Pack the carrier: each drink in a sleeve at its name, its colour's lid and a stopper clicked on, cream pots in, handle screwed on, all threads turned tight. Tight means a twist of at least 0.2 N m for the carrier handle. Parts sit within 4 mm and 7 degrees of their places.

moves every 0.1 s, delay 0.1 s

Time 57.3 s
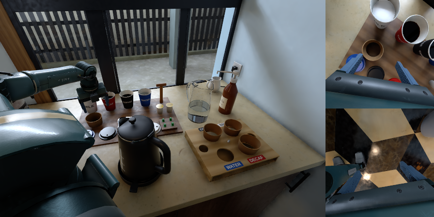C537 R574736179500600500572500431110e578606166 L412614402486597521584500555094e401543320 E544537

L479518504
L491515502501499500500
L498509500
hold
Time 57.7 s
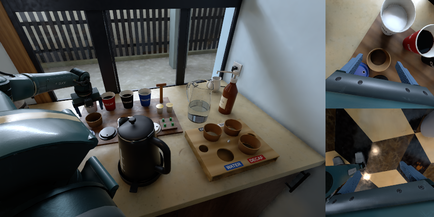C537 R574736179500600500572500431110e578606166 L408620403486597522583500556094e402543321 E544537

L500500500
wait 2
L501507500
L502514500500499501497
L501520500
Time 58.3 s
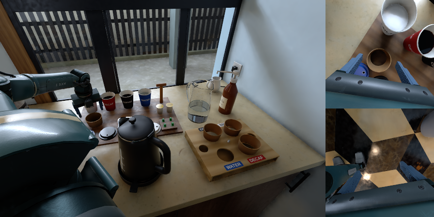C537 R574736179500600500572500431110e578606166 L408623403485596522583500556091e403543322 E544537

L500523500500500500497
L500520500
L500514500500500500497
hold
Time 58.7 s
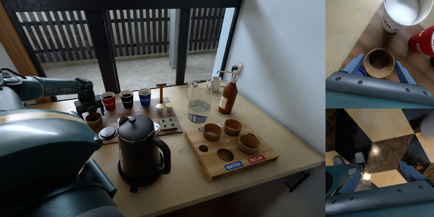C537 R574736179500600500572500431110e578606166 L408630403485597521582500557085e406543325 E544537

L500501500500500500497
hold
L500500500500500500497
hold
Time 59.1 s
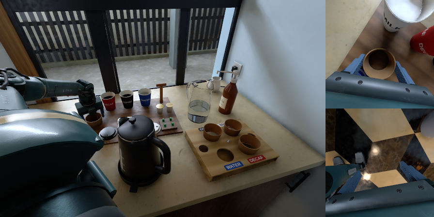C537 R574736179500600500572500431110e578606166 L409631403485597521583500556081e406543325 E544537

hold
L501493500
L504486499500500500497
L515480499500499500496
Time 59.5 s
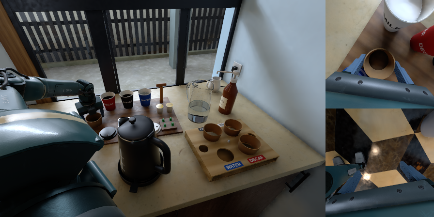C537 R574736179500600500572500431110e578606166 L409629403485597521582500557079e405543324 E544537

L530479498499498500509
L543481498499498500497
L552484497500498500500
L556486496500498500500
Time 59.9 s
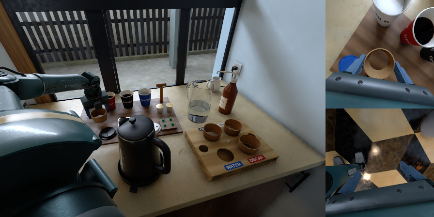C537 R574736179500600500572500431110e578606166 L426620402484597521581500559076e406542325 E544537

L557488495500498500496
L557490494500497500509
L557491493499497500497
L557492491499498500496e524495519
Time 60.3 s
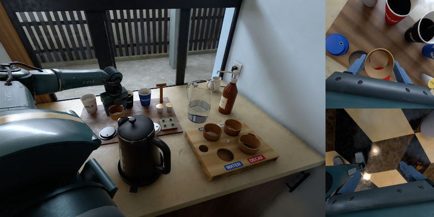C537 R574736179500600500572500431110e578606166 L450616399483596520578501562075e413542332 E544537

Re500500500 L557492490500498499509e527493519
L556492489500497499497
L556491487500497500500
L555492485499498500509
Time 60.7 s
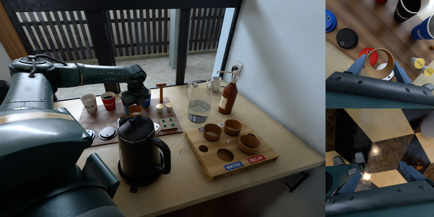C537 R574736179500600500572500431110e578606166 L471612395483597520576500565074e425539340 E544537

L555494483499498500509
L555494481500497499509
L554493479500497500500
L552493477500498500500e538495510
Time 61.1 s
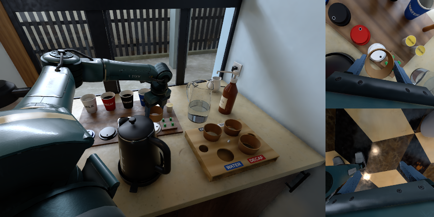C537 R574736179500600500572500431110e578606166 L494610388482597519574500568074e440538346 E544537

L553494476500498500500e540493508
L552495474500497500500
L551494473499497499500
L549495472499498499500
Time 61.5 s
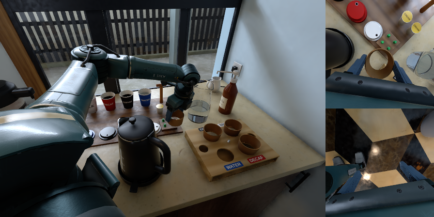C537 R574736179500600500572500431110e578606166 L517607377481597518571501570073e458537349 E544537

L549496470500498500500
L549497468500497500500
L548497468500497500500
L548498468500498500500
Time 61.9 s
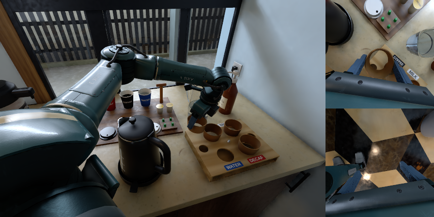C537 R574736179500600500572500431110e578606166 L537605365481597517568501573073e477537347 E544537

L547501468500498500500e548499486
L542505470500498499500e543503486
L535508474500498499500e534506486
L523512483
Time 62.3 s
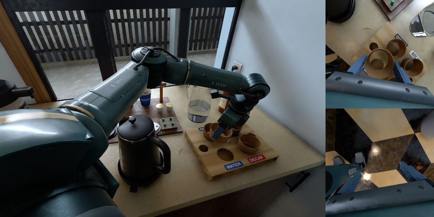C537 R574736179500600500572500431110e578606167 L558607350480597516566500576073e495539342 E544537

L512513492500499500500
L504508498
L501503499
hold
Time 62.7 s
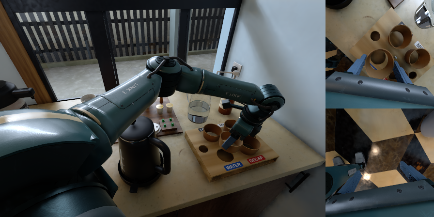C537 R574736179500600500572500431110e578606167 L561611348480597516565500576073e499541340 E544537

hold
hold
L499506500
L498514500
L498522500501501500500
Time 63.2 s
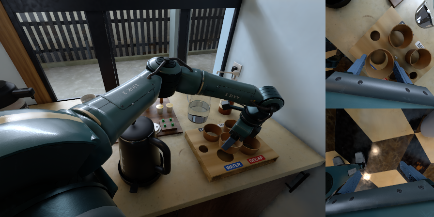C537 R574736179500600500572500431110e578606167 L561614348480597516565500576073e499542340 E544537

L499525500
L500522500500500500500
L500516500
L501510499
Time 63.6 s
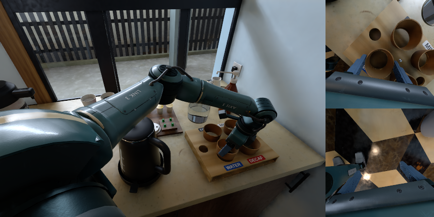C537 R574736179500600500572500431110e578606167 L561623348480597517565500576073e499547339 E544537

L500506499500500500517
L500504500
hold
hold
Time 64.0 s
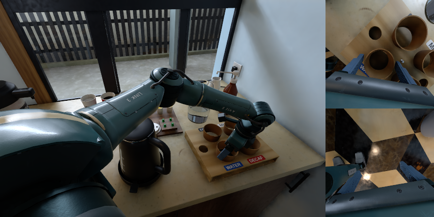C537 R574736179500600500572500431110e578606167 L561625348480597517565500576090e500548339 E544537

hold
L500492500
L500483500
L498471501
